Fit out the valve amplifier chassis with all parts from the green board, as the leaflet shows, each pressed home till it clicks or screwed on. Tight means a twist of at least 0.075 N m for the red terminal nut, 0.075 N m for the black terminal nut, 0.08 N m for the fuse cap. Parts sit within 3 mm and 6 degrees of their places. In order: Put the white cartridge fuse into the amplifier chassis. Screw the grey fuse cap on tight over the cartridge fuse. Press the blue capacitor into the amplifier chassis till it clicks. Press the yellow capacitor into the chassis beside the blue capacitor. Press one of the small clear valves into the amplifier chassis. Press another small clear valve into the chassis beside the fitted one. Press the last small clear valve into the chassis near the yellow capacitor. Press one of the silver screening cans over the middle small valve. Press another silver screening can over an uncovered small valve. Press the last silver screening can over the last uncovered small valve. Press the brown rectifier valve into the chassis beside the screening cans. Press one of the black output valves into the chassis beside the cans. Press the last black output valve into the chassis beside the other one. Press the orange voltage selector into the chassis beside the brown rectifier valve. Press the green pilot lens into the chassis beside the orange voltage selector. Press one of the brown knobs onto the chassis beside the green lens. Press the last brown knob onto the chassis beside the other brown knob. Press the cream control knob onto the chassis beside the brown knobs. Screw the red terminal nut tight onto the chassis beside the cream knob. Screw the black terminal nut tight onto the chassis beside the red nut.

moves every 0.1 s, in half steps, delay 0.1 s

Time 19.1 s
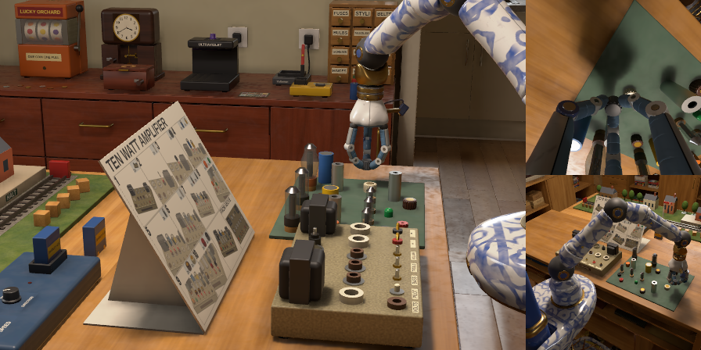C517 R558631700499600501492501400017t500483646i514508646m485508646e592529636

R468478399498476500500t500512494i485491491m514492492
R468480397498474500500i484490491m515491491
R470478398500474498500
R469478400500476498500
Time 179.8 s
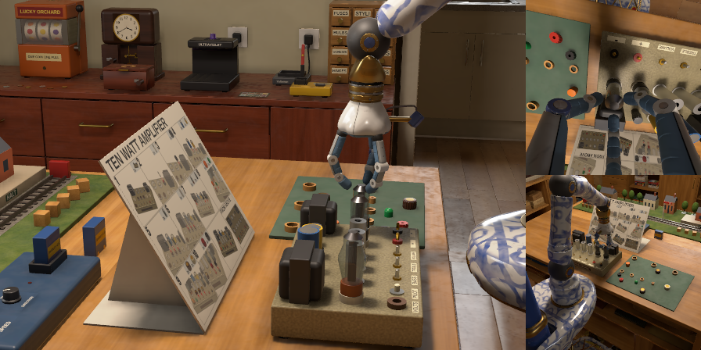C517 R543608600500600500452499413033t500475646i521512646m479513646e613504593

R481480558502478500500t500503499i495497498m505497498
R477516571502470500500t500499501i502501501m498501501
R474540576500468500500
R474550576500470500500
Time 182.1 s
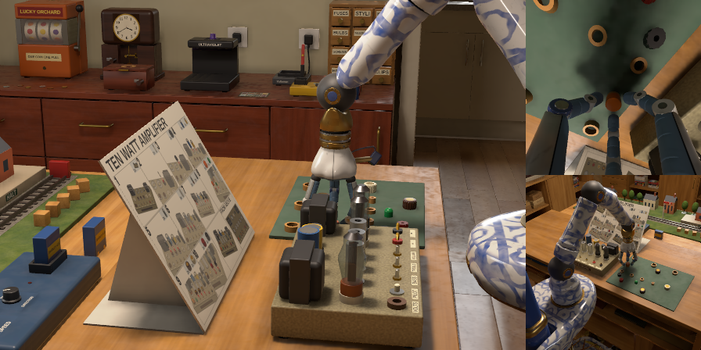C517 R534641628500600500488500401032t500476647i521512647m479512647e587519611

R500502500t500506500i495497500m505498500
Rt500505500i495497500m505498500
Rt500501500i498499500m504498500
Rt500502499i497498499m501499499
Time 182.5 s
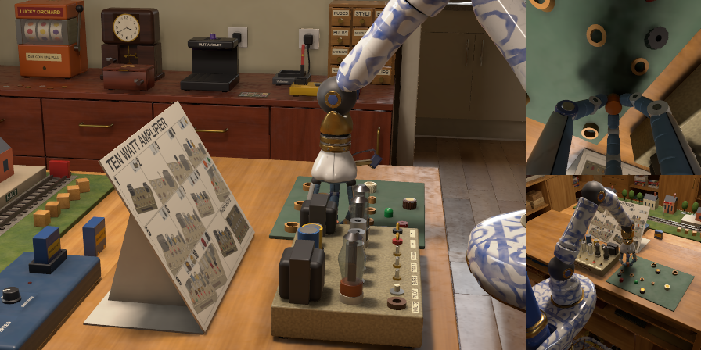C517 R534641628500600500488500401022t500482647i516509648m483510647e587519611

Rt500511495i487492493m512493494
Rt500520490i477486485m522487486
Rt500524486i471483478m528484480
Rt500521488i474485482m525486483
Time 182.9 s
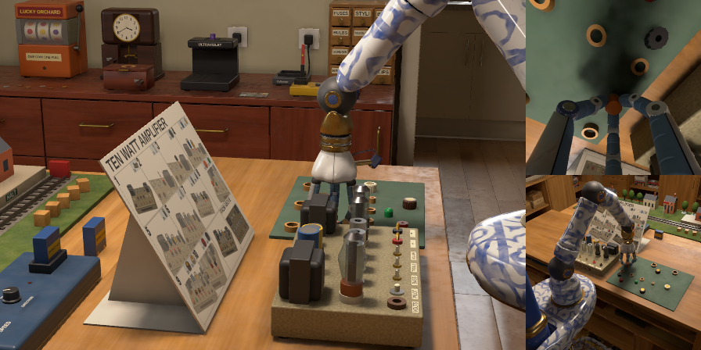C517 R534642628500600500488500401018t500483646i515509646m485509646e587519611

R500498500t500516492i479488487m519489488
R500486500i479487487
R500472500
R500450498
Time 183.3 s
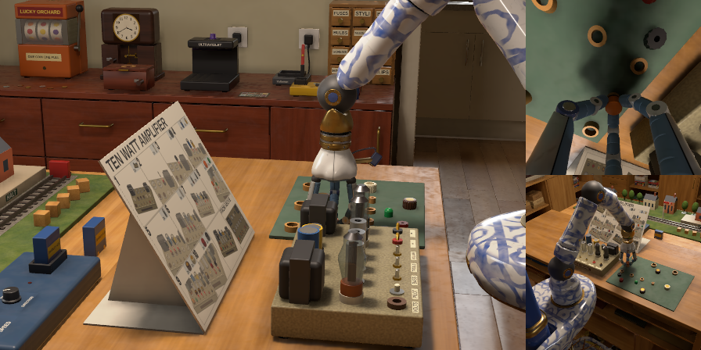C517 R534640628500600500488500401018t500483646i515509647m485509646e587518611

R500432500
R500412500t500517491i478486486m521488487
R500396500t500520489i476485483m524487484
R501390496t500522488i473483481m526486482
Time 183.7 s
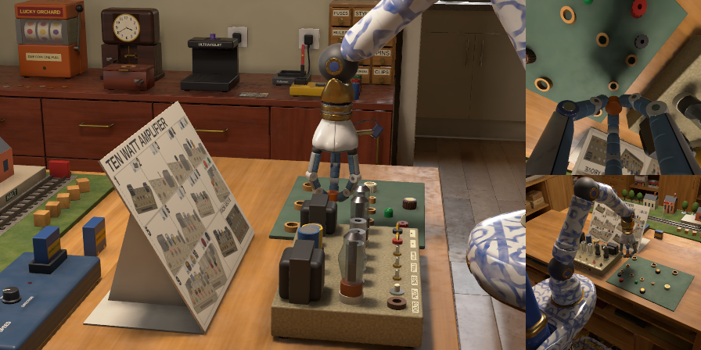C517 R534620628499600500488500401018t500483646i515509646m485509646e598511606

R503396485t500523487i472483479m527485481
R507414457
R512436427
R515466404
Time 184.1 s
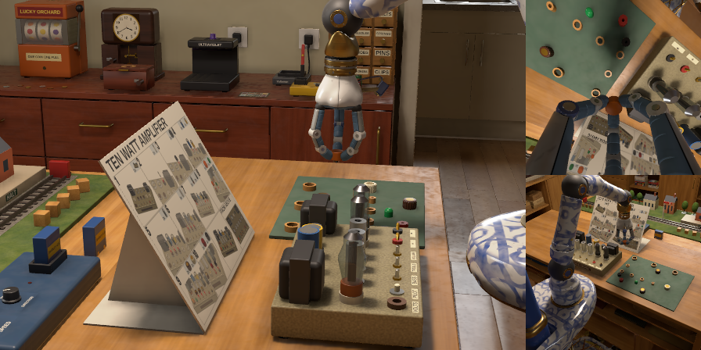C517 R535601619499600500488500401018t500484646i515509646m485509646e608506600

R515492396
R516504392498498499500
R516506390
R516506392
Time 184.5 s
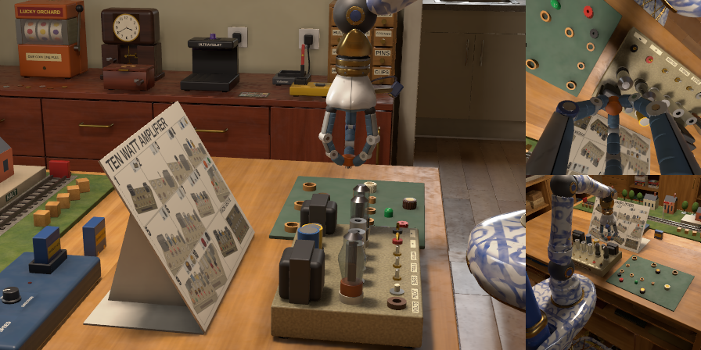C517 R538601596500600500488500401018t500484646i515509646m485509646e613504593

R516508392
R518508391
R518506391498498500500
R516504394
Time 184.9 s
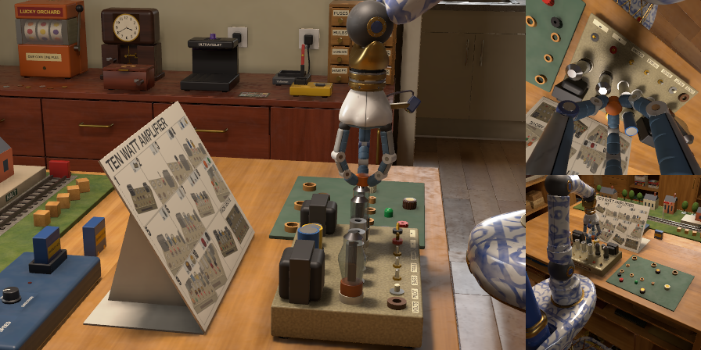C517 R542602572500600500489500401018t500484646i515509646m485509646e613504589

R516506392
R516508392
R516506394
R516506394498498499500
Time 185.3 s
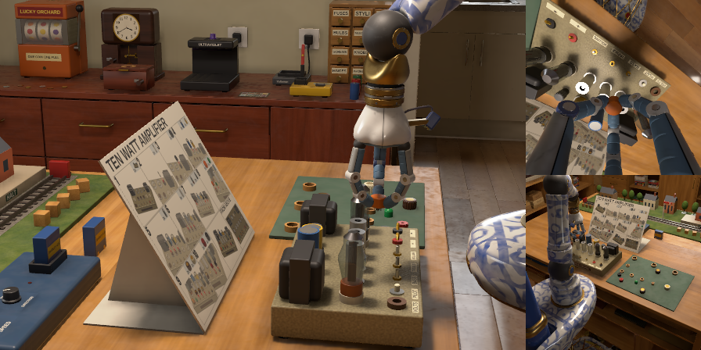C517 R545604549500600500489500401018t500484646i515509646m485509646e609505584

R516512394t500520489i475484482m524487484
R514532400t500521488i473483480m526486482
R511552415t500522487i472482479m527485481
R507572443
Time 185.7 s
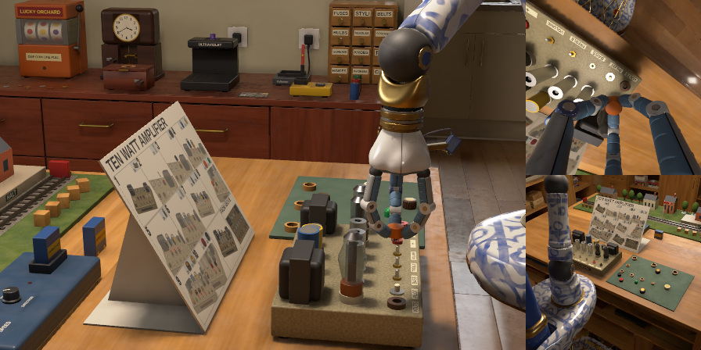C517 R548611527500600500490501401018t500484646i515509646m485509646e600510577

R504582472
R502566491
R500540500
R499520502
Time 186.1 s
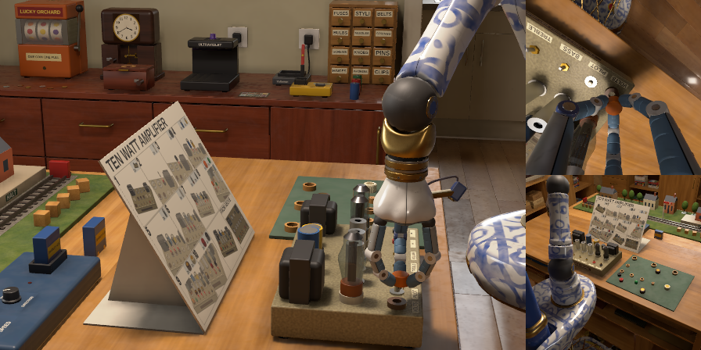C517 R549624523500600500490500401018t500484646i515509646m485509646e593514573

Rt500517491i478486485m521489487
R500502502t500516493i479487487m519489489
Rt500516492
R500500500
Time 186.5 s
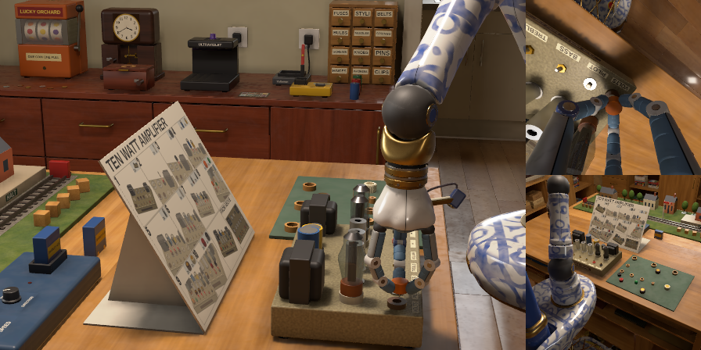C517 R549625524500600500490500401018t500483646i515509647m485509646e592514573

hold
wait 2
R498500500
R494502501
R494504501
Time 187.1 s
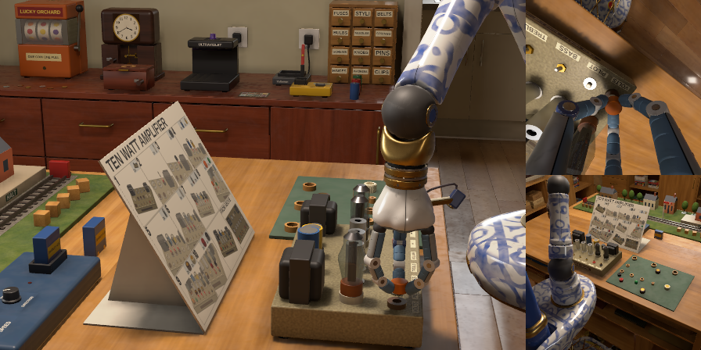C517 R548626524500600500490500401018t500483646i515509646m485509646e592514573

R496508501
R500510500
R500510502
R500510502
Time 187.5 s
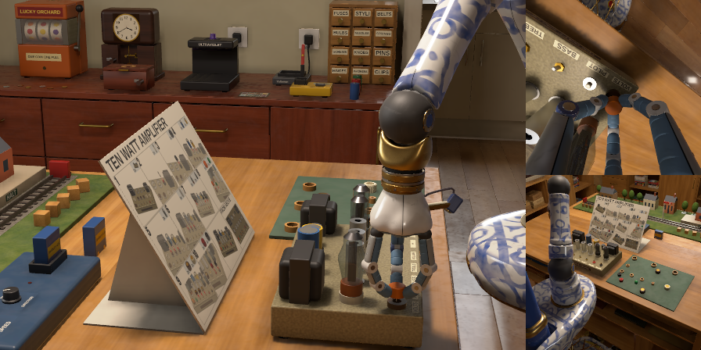C517 R548628524500600500490500401018t500483646i515509646m485509646e591515572

R500510500
R500510500
R498512500m519490489
R500512500
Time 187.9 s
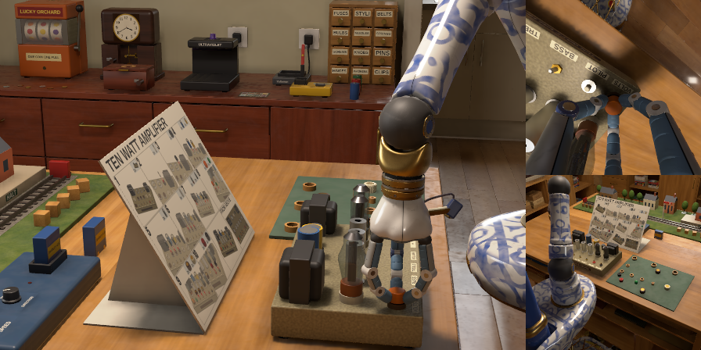C517 R548629524500600500490500401018t500483646i515509646m485509646e590516572

R500516500t500519490i476485484m522488486
R500518500t500521489i474484482m524487484
R498522499t500523487i471484480m526484481
R498500499
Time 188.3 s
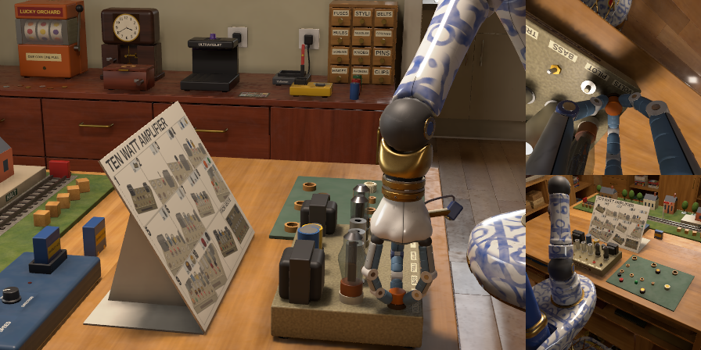C517 R548630524500600499490499401017t500484646i515508646m486508645e589516572

Rm526485482
hold
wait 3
Rt500516492i479488487m519489488
R500500498t500505498i493496497m506496497
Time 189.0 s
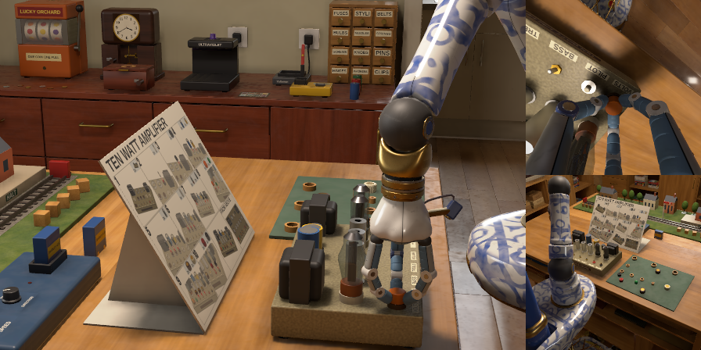C517 R548630524500600500490500401020t500482647i516509647m485509646e590516572

Rt500499500i501500500m499500500
hold
R498500500
hold
R500500500t500499500i501501500m499501500
Rt500496499i503503499m496503499
R500498500t500496499
R500496500m498501500
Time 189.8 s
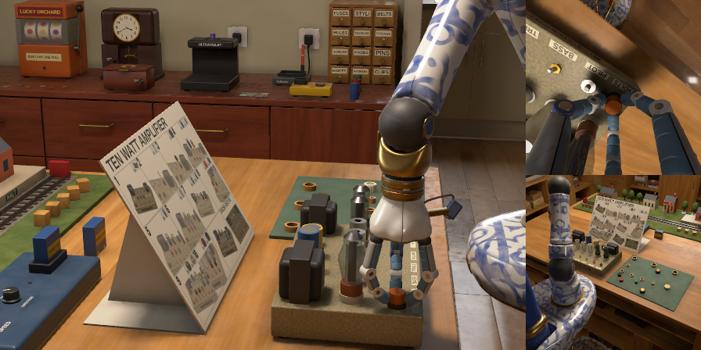C517 R548630524500600500490500401027t500479646i519511646m482510645e590516572

R500492502t500499500i501501500m499501501
R504474509t500499501i501500501
R511458522500498500500t500501501i499499501m500500501
R528460549500496500500t500502499i496498499m503498499
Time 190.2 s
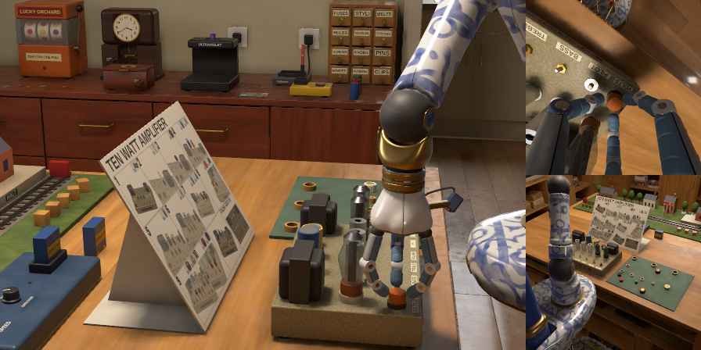C517 R549624526500600499490499400031t500476647i521512647m480512646e594513574

R539472573502496500500t500510496i487493494m512493495
R543486589502494500500t500502499i497498499m502499499
R542498593t500505498i493496497m506496497
R537502596500496498500t500495502i506504503m494503503
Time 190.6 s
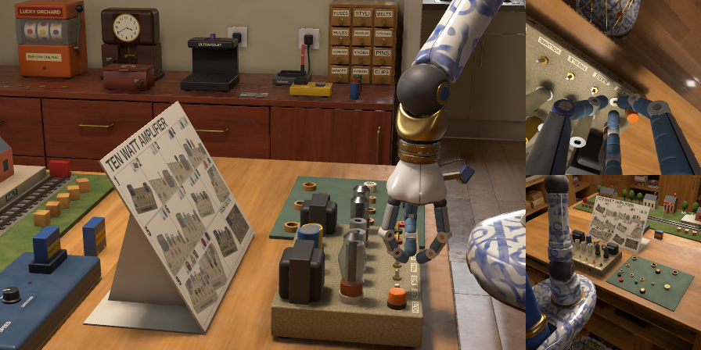C517 R558621544499600500494500400017t500482644i513508644m486508644e608506583

R529504598501496498500t500496502
R519504600502494500500
R513502602502494500500
R511502602502494500500
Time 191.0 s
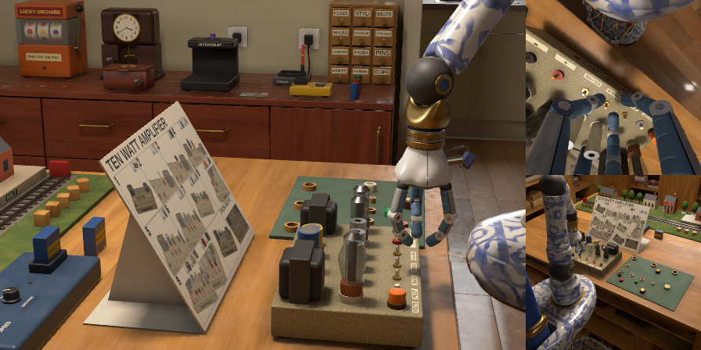C517 R563621565500600499498499400027t500478646i518511646m482511646e619503587

R507504603502494500500
R504504606502494500500
R502502606502494500500
R499502603504494499500
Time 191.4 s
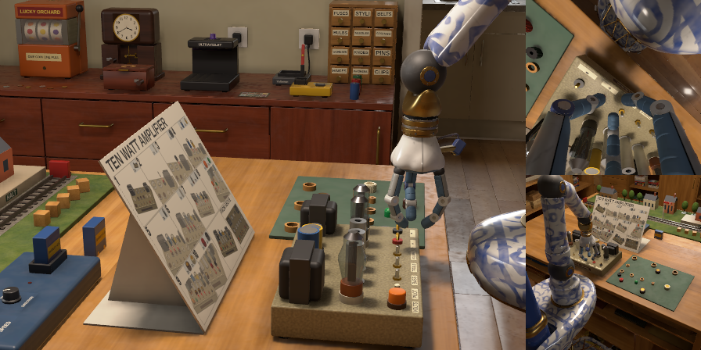C517 R564622585500600499502499400027t500478646i519511646m481511646e622502589

R497502603504494499500
R498502605502496500500
R500502605502496500500
R498504605502494500500
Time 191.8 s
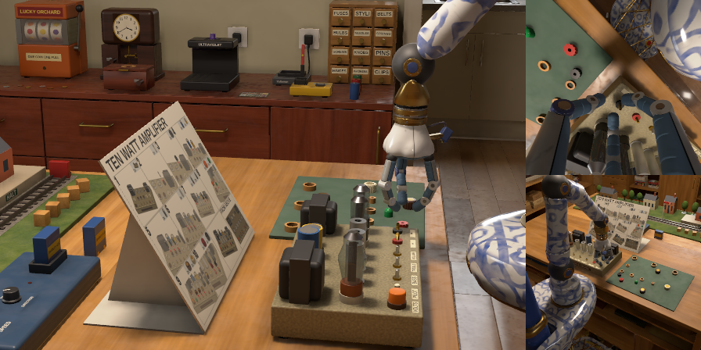C517 R564623610500600499506499400027t500478646i519511646m481511646e620503594

R498504605502494500500
R497502603504496499500
R497502603504496501500
R498508605502494501500
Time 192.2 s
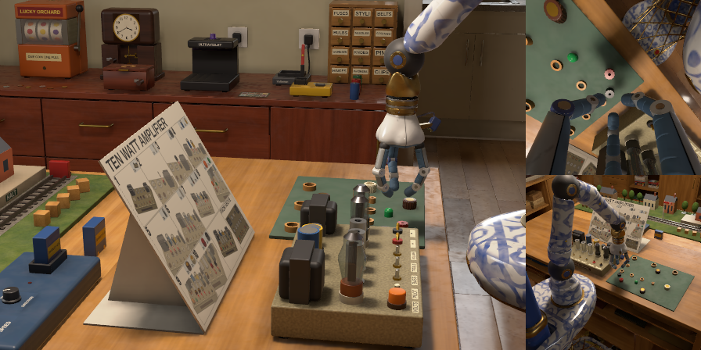C517 R564623632500600499510499401027t500478646i519511646m481511646e615505602

R499514601502494500500
R499530586
R499544566502498500500
R499542539502498501500
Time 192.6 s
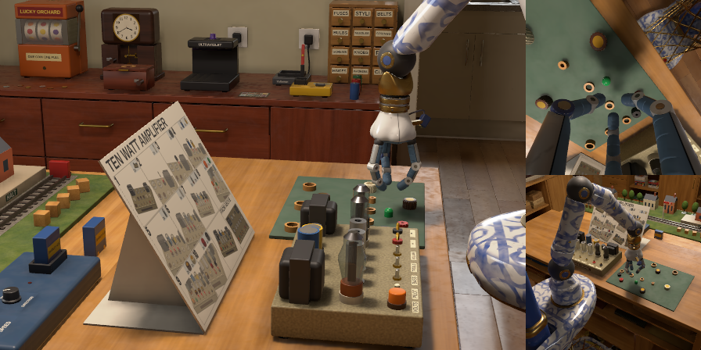C517 R564630650500600499513499401027t500478646i519511646m481511646e607509612

R500530516
R500518502
R500508500502500500500
hold
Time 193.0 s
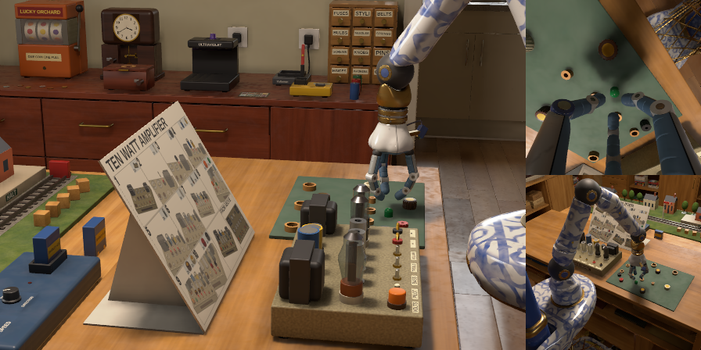C517 R564634652500600500514500401027t500478646i519511646m481511646e605511615

hold
hold
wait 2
R501522498
R503540497
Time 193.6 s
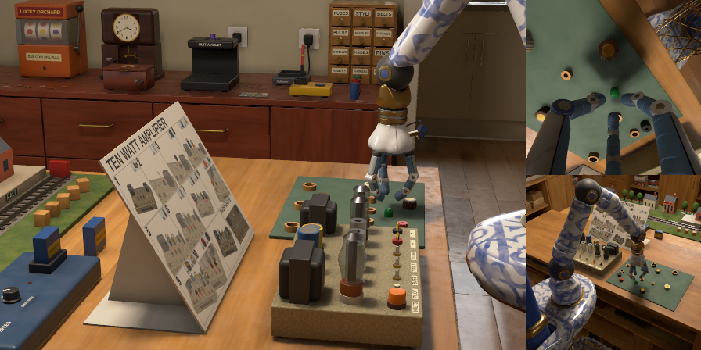C517 R564636652500600500514500401027t500478646i519511646m481511646e604512616

R502540500
R502530500t500502500i498499500m502499500
R500518498t500504500i497497500m504498500
Rt500504500i496497500
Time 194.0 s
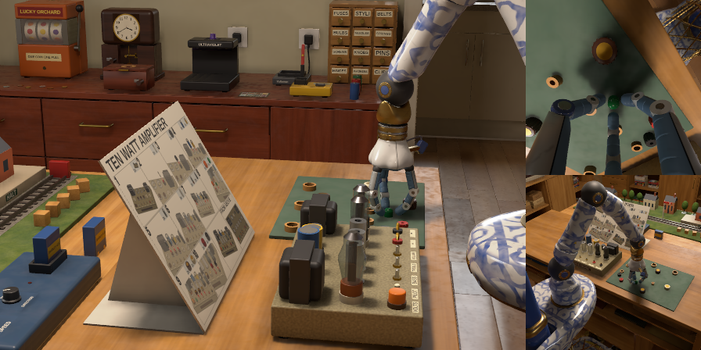C517 R565643652500600500514500401024t500480646i517510646m483510646e600514619

R500502500t500504500i496498500m504498500
Rt500504500i496498500m504498500
Rt500504500i496498500m504498500
Rt500499500i501500500m504497500
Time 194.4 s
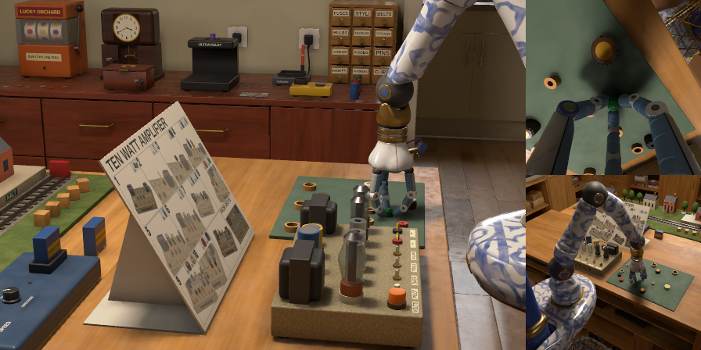C517 R565643652500600500514500401015t500484647i514508647m487508647e600514619

Rt500501499i499499499m501499499
Rt500509496i489493494m509494494
Rt500515493i481489489m516491489
Rt500515493m516491490
R500494500
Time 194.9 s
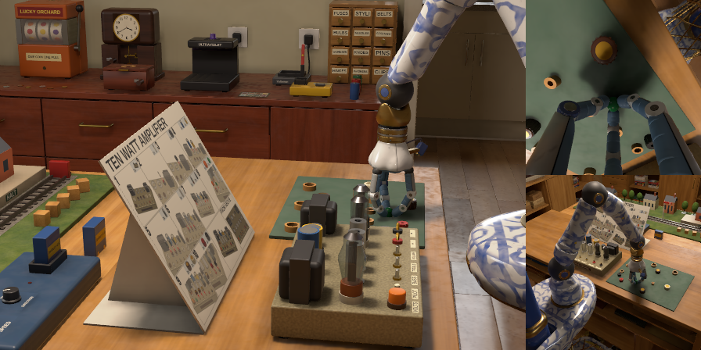C517 R565643652500600500514500401012t500485646i512508646m489506645e600514619

R500470500
R501444498i483489489
R502422483
R503414467t500515492i481487487m517489489
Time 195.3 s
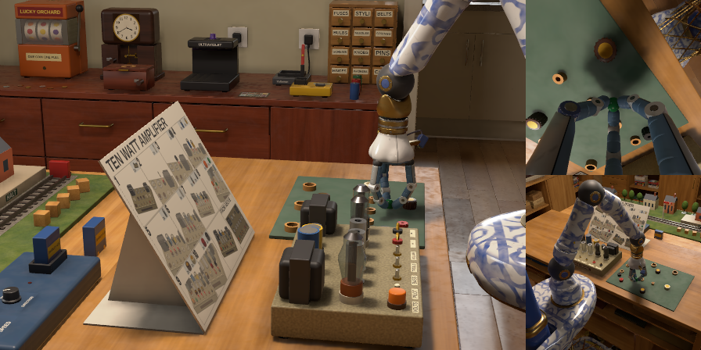C517 R565635651500600500514500401011t500486646i512508646m490507645e606510613

R506432437t500517490i479486485m519488487
R506456412498498499500t500519489i477485483m521487485
R507478398
R510494393500498498500
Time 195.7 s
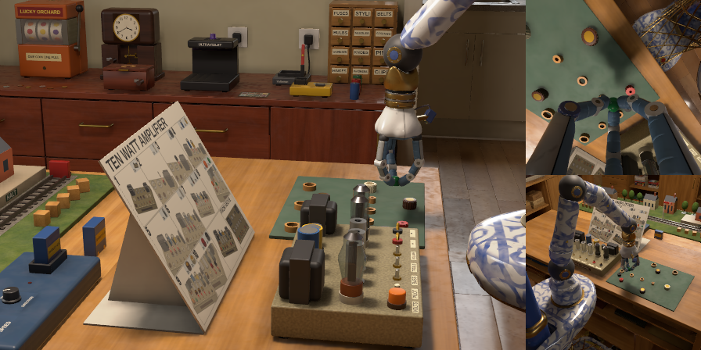C517 R566622636500600500515500401011t500486646i512508646m490506645e617504601

R510500391m520487486
R507500390498498500500
R504500392
R499500391498498499500
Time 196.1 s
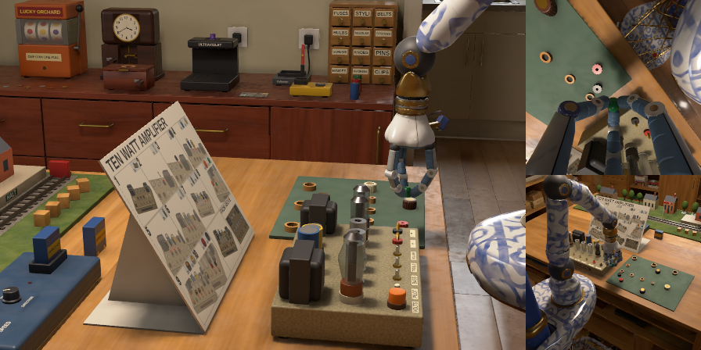C517 R567621613500600501516501401011t500486646i512508646m490506645e624502593

R495500390498496499500
R491498391
R487498392
R481500393496498501500
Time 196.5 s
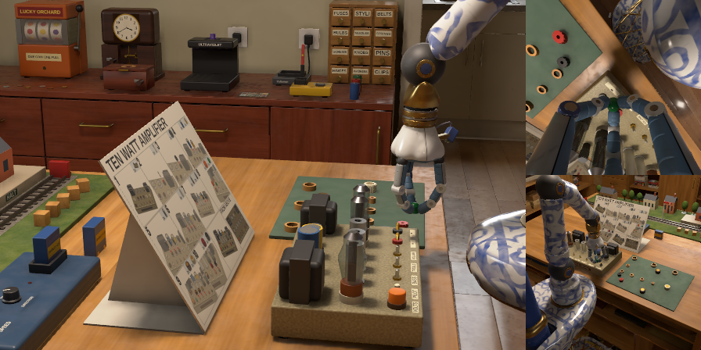C517 R566621590500600502517501402011t500486646i512508646m490506645e625502589

R477500392
R473500391
R469500394498498499500t500519489i477484484
R467500395
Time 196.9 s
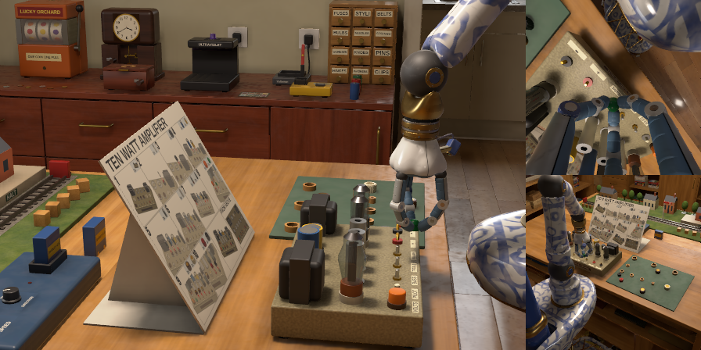C517 R560621567500600501518501402011t500486646i512508646m490506645e615504587

R465500395496498501500
R465502395
R465508403498498500500
R470514417498498500500i477484483m519486486
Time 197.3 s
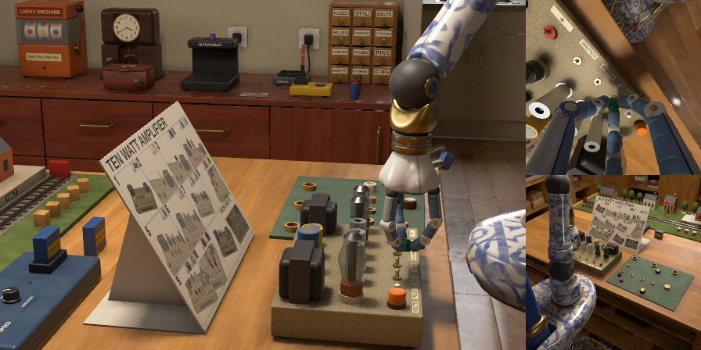C517 R553621545500600501520501402011t500486646i512507646m490506645e602508583

R481520443
R491522471
R498514490t500517491i480486486m516488489
R499506496t500514493i484488490m512490493
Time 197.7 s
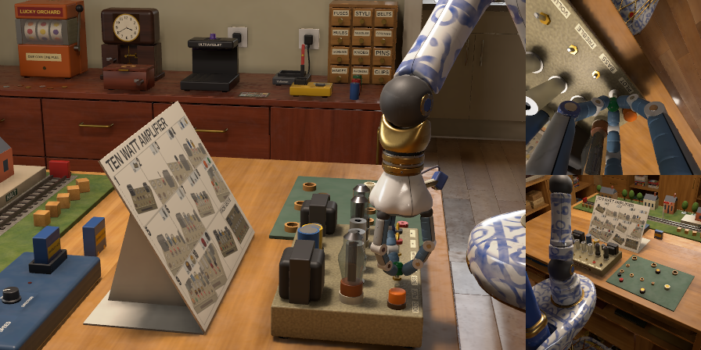C517 R549625535500600500521500402011t500486646i512507646m490506645e595512579

hold
hold
hold
hold
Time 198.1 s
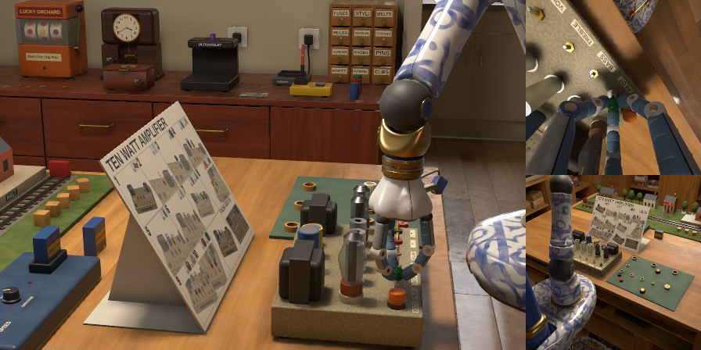C517 R549625535500600500521500402011t500485646i512507646m489506646e595512579

hold
R500502500
R502506501
R504510501
R502510501
R500510500
